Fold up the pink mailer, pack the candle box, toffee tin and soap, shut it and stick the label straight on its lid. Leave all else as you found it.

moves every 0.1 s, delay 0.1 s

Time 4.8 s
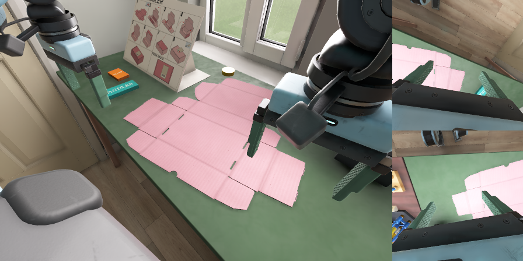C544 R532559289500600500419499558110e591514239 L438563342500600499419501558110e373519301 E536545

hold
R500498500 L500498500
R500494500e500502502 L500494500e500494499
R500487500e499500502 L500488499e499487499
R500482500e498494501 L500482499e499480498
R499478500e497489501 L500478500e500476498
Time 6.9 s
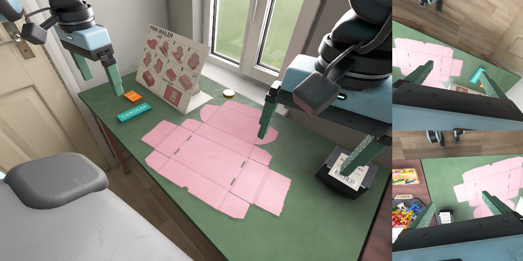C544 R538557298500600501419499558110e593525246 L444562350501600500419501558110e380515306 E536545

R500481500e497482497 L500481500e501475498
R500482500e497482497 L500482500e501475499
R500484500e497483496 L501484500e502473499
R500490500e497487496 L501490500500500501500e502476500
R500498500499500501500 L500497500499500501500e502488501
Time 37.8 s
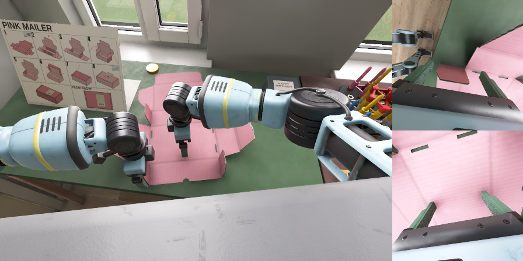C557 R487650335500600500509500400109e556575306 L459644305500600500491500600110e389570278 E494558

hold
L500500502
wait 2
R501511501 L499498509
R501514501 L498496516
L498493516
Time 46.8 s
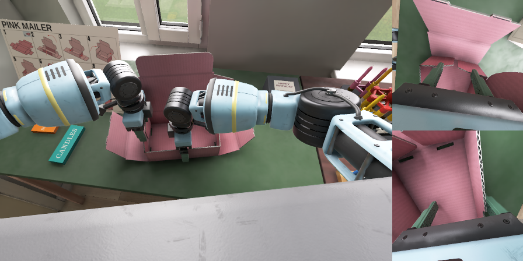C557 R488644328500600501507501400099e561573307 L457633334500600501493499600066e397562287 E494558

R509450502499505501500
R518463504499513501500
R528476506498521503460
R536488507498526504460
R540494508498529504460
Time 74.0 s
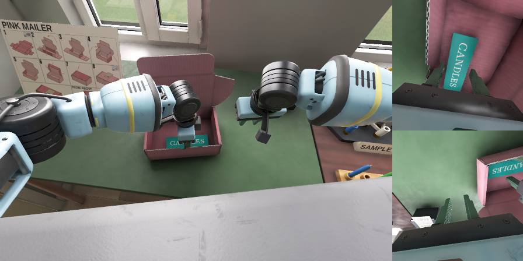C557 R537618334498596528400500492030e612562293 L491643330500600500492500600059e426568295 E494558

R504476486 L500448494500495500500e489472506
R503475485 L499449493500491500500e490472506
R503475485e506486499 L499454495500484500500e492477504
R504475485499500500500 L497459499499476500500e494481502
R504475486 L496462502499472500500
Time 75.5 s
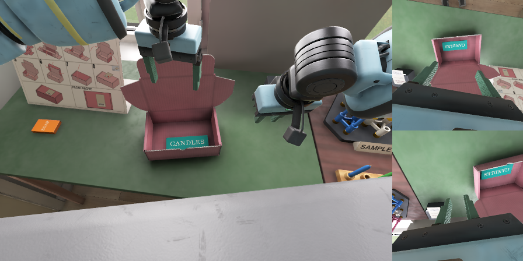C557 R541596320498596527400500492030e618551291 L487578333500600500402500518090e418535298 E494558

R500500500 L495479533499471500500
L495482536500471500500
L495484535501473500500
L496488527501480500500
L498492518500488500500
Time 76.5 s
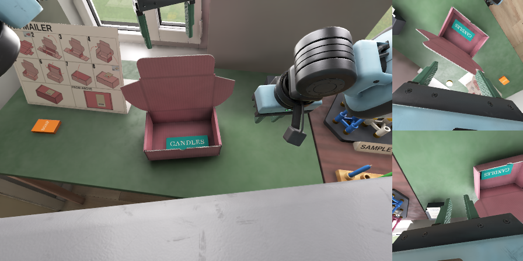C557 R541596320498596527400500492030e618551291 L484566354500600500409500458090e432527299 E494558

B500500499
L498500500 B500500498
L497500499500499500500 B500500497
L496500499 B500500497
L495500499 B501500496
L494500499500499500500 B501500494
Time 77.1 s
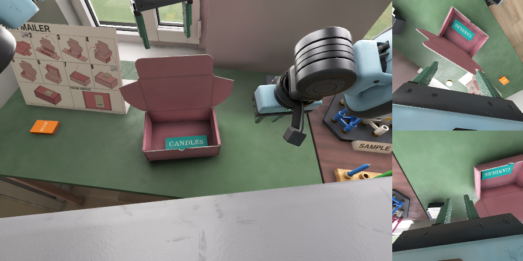C557 R541596320498596527400500492030e618551291 L482566354500600500410500457090e430527299 E494558

L493500499 B500499493
L492500498500498500500 B500499493
L492500497e491496499 B501500492
L491500498500498500500e490497498 B501500491
L489500498500498500500 B501500490
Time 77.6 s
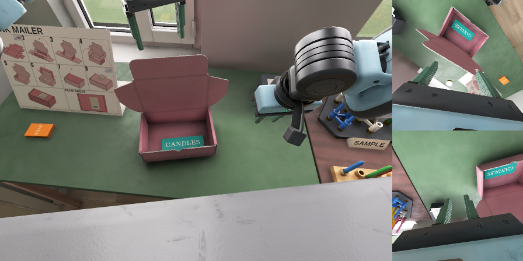C557 R541596320497596527400500492030e618551291 L479566353500600500410500455090e426527299 E494558

L489500497500498500500 B501499489
L488500497500498500500 B501499488
L487500497500497500500 B501499487
L486500496500497500500 B501500487
L485500496500497500500 B501500486
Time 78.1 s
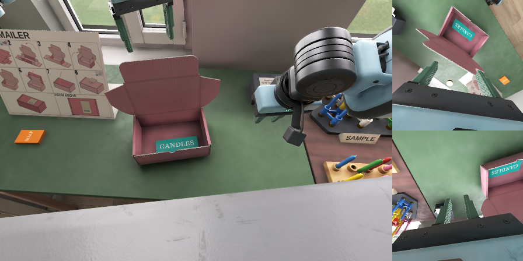C557 R541596320497596527400500492030e618551291 L472566351500600500413500452090e419528297 E494558

L485500495500497500500 B501499485
L485500495500497500500 B501499484
L485500495500497500500 B501499484
L483500494499497500500 B501499483
L481500493499496500500 B501500482
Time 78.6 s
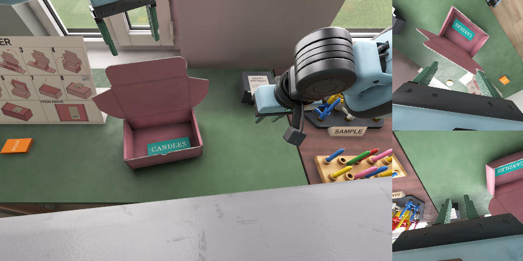C557 R541596320497596527400500492030e618551291 L464566349500600500415500447090e411529295 E494558

L481500493500496500500e482498493 B501500481
L481500493500496500500 B501499481
L481500492500496500500 B502499481
L481500492500496500500 B502499480
L479500492500496500500 B502499479
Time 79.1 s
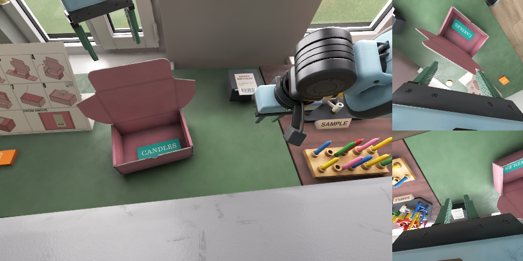C557 R541596320497596527400500492030e618551291 L454566345500600500420500441090e401529291 E494558

L479500490500496500500 B501499479
L479500489500495500500 B501499478
L479500489499495500500 B502499477
L479500489499496500500 B502499477
L479501489500496500500 B502499477
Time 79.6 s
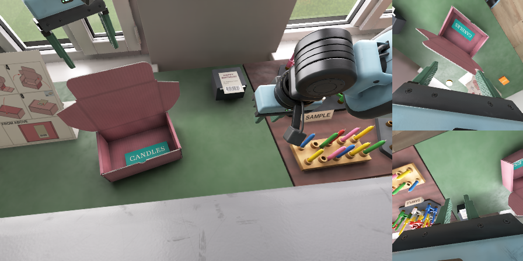C557 R541595320497596527400500492030e618551291 L442566340500600500425500434090e391530286 E494558

L479500488500495500500 B502499477
L479499487500495500500e482498485 B501499476
L478500487500495500500 B501499476
L478500486500495500500 B502499476
L478500485500495500500 B502499476
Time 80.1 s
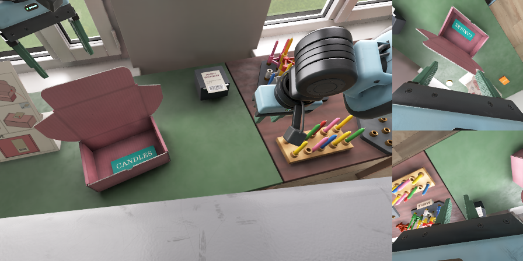C557 R541595320497596527400500492030e618551291 L431566333500600500431500427090e380530277 E494558

L478501485499495500500 B502499475
L479500484499495500500 B502499475
L480499484500495500500 B502499475
L479500484500495500500 B502499474
L479500483500495500500 B502499474
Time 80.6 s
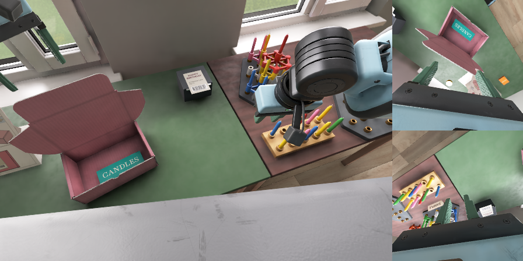C557 R541595320497596527400500492030e618551291 L419566324500600500438500421090e371532267 E494558

L480500483500495501500 B502499475
L480500482500495501500 B501499475
L480500481500495500500 B501498474
L481500481500495499500 B502498475
L482500482500495500500 B502499475
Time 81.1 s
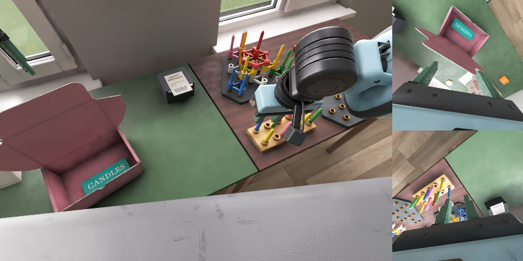C557 R541595320497596527400500492030e618551291 L408566315500600500446500416090e364533256 E494558

L482501482499495500500 B502499475
L481500481499495500500e491499477 B502499475
L482500480500495500500e491500475 B502499476
L484500480500495500500e492500475 B502499476
L484500480500495500500 B502499476
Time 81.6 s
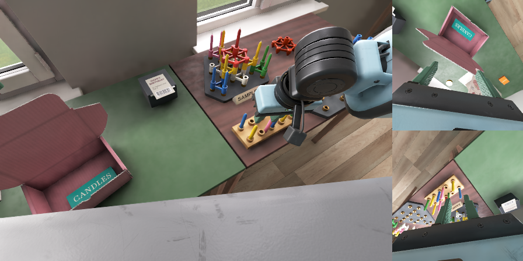C557 R541595320497596527400500492030e618551291 L398566305500600500454500411090e358534243 E494558

L485499481500496500500 B501499476
L485501481499496500500 B501499477
L485500480500495500500 B502499477
L486500480500495500500 B502499477
L487500481500496500500 B502499478
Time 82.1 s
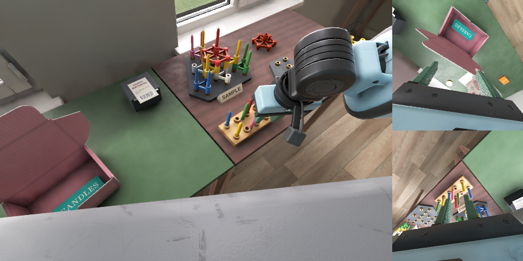C557 R541596320497596527400500492030e618551291 L390566294500600500462500407090e355536230 E494558

L488500481500496500500 B502499479
L488500482500496500500 B501499479
L488500482499496500500 B501499479
L489500482499496500500 B501499480
L490500482500496500500 B502499481
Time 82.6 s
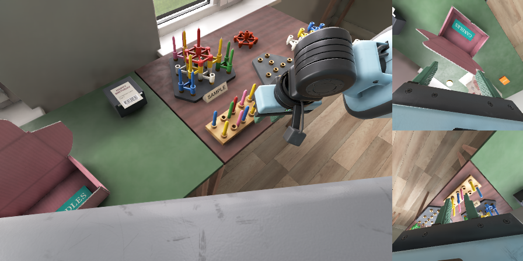C557 R541596320497596527400500492030e618551291 L383566284500600500470500405090e354537217 E494558

L490500483500496500500 B502500481
L491500483500496500500 B501500482
L491500484500497500500 B501499483
L492500484500497500500 B501499484
L494500485500497500500 B501499484
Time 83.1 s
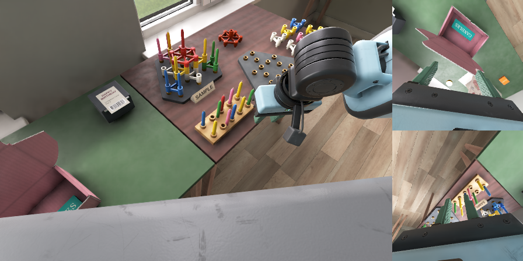C557 R541596320498596527400500492030e618551291 L378566275500600500477500403090e355538206 E494558

L493500486500497500500e502506486 B501499484
L493500486500497500500e503506487 B501499485
L494500487500497500500 B501500486
L495500487499497500500 B501500487
L495500488500497500500 B501500488
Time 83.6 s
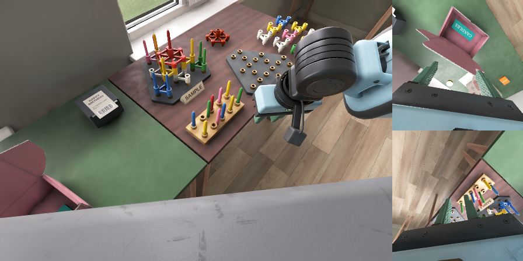C557 R541596320497596527400500492030e618551291 L374566267500600500482500402090e356540197 E494558

L495500489500498500500 B501499489
L496500490500498500500 B501499490
L497500491500498500500 B501499491
L497500492 B501500491
L496500493500499500500 B500500492
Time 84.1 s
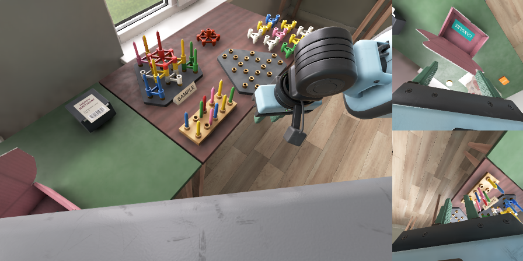C557 R541596320497596527400500492030e618551291 L372566261500600500486500401090e358541191 E494558

L497501494500498500500 B500500493
L498500494 B500500494
L499500495 B501500495
L498500496500499500500 B501500496
B500500497
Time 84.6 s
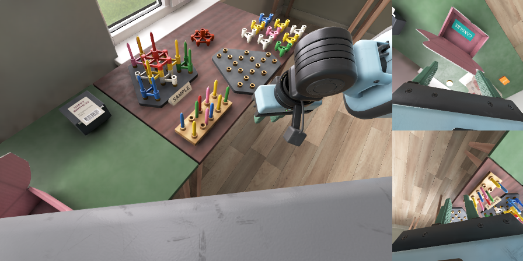C557 R541595320497596527400500492030e618551291 L371566258500600500488500401090e359542187 E494558

L499500498
B500500499
L500500499
hold
hold
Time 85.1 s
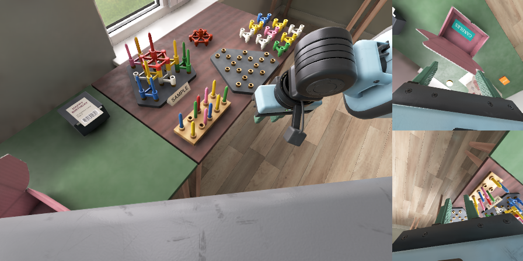C557 R541595320498596527400500492030e618551291 L370566257500600500489500401090e359542186 E494558

hold
L491503501500500500503
L479507503e502492495
L464513505500498501500e503484493
L453520507499495503500e502480496
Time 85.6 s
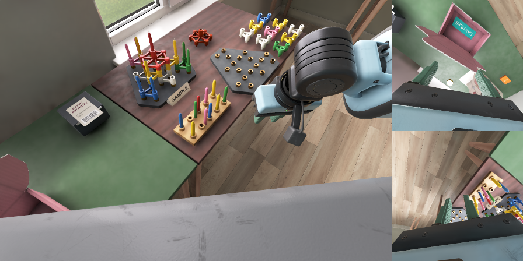C557 R541596320497596527400500492030e618551291 L366568257500600500489500401090e360541185 E494558

L447528507499490506500
L445535508499486509500
L447539508498482512500
L449542507497480513500
L449543506498480513500
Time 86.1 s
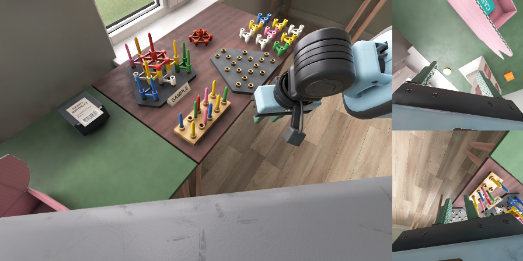C557 R541596320497596527400500492030e618551291 L339584261489599496510497401093e359535188 E494558

L449544506498480513500
L450544505498484511500
L451546505499488508500
L452546504500492506500
L454546504500495504500
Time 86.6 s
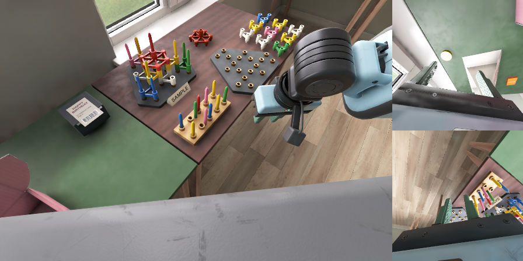C557 R541596320497596527400500492030e618551291 L312607264473595486541498409093e355537202 E494558

L456544504500497503500
L460541504500497502500
L469532503500498502500
L480521502500499502500
L490510501
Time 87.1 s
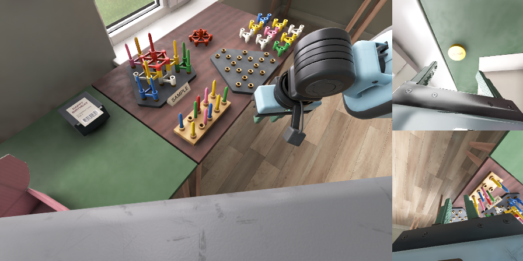C557 R541596320498596527400500492030e618551291 L290629265470594483548499412093e354547222 E494558

hold
hold
hold
L499508501500500500497
L499517500
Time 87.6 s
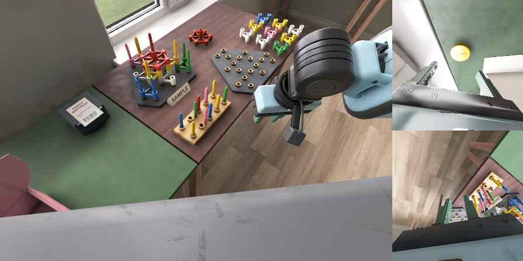C557 R541596321498596527400500492030e618551291 L287632266468593483548500412091e355549225 E494558

L500526500500500500497
L500529500
L500528501500500500497
L500522501
L500515500500500500497
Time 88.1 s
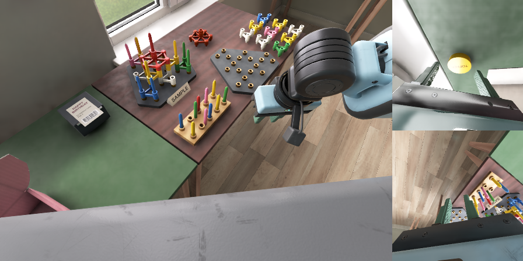C557 R541596320498596527400500492030e618551291 L287646266469593482548500412084e357557232 E494558

L500509500
L500504500500500500497
hold
hold
L500500500500500500497
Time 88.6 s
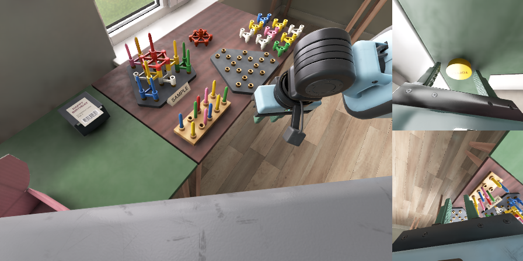C557 R541596320498596527400500492030e618551291 L287649266469593483548500412078e358560235 E494558

hold
L500500500500500500497
hold
L500500500500500500497
hold
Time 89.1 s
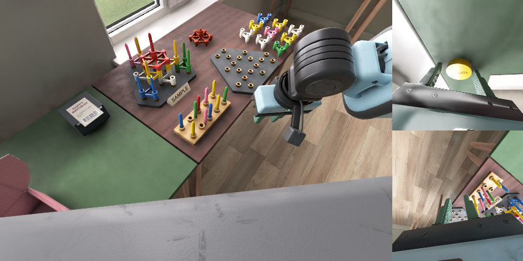C557 R541596320498596527400500492030e618551291 L287649266469593483548500412069e358560235 E494558

L500500500500500500497
hold
L500500500500500500497
hold
L500500500500500500497
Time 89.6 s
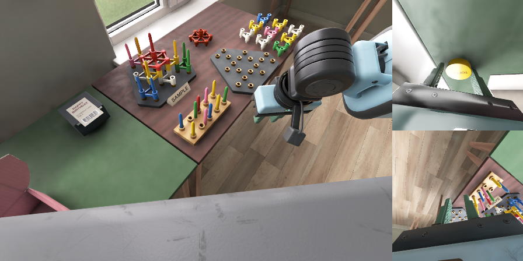C557 R541596320498596527400500492030e618551291 L287649266469593483548500412063e358560235 E494558

hold
L500500500500500500497
hold
L500500500500500500497
hold
L500500500500500500497
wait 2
R503500500 L500491500
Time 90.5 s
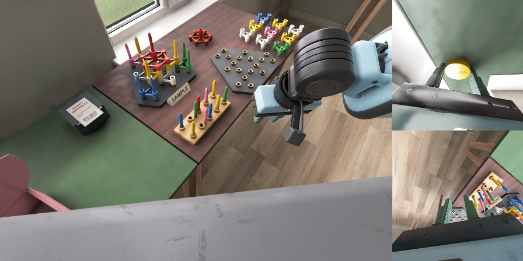C557 R541596320498596527400500492030e618551291 L287649266469593483548500412056e358560235 E494558

R507500501 L502479500
R512500501 L509466499501502499500
R515500501 L517458499501504498500
R518500501 L526452499502505497500
R519500501 L535450500502506496500
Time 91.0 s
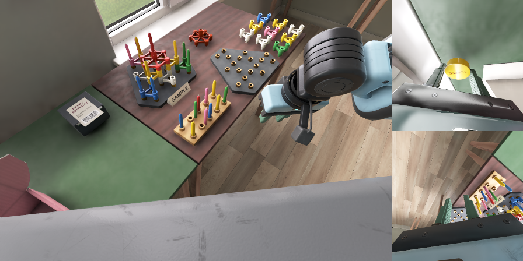C557 R545596321498596527400500492030e622551288 L291636266469594484545500411056e355550224 E494558

R520500502 L540447500502508495500
R520500502 L541448500502508495500e503485460
R520500502 L541448500501508494500e506490464
R518500502 L543449500501509494500e506493470
R514499502 L543450499501509494500e506493475
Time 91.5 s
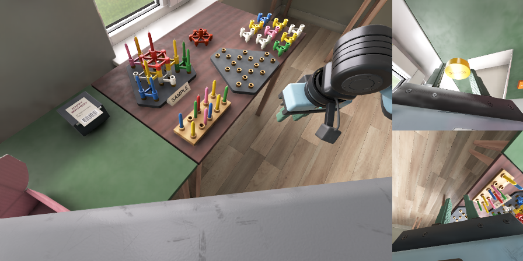C557 R556595322497596527400500491030e630549279 L311608265475597492532500405056e355537201 E494558

R510501501 L546452499501510493500e506495479
R505500500 L547453500501511492500e505496484
L547454500501511492500e503499490
L549454500501511492500e501502496
R500501500 L549456500500511493500e500501499
